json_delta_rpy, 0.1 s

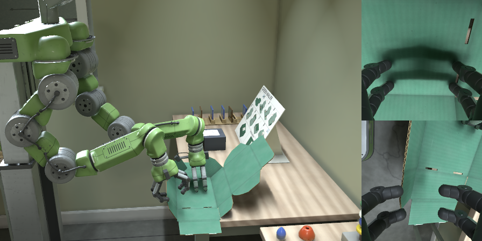R 428 -153 861, 30 6 -95, 93 20 31, 45, tips 18 -31 131, 18 30 131, -18 30 130, -18 -30 130. L 544 48 799, 10 -1 -99, 4 100 -1, 89, tips 18 52 146, 18 -52 146, -18 -52 147, -18 52 147. Base. Camera 373 -1387 1599, 6 94 -34, 100 -7 -2

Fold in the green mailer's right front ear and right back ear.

{"right": {"position": {"x": -4.3, "y": -0.5, "z": -2.8}}}
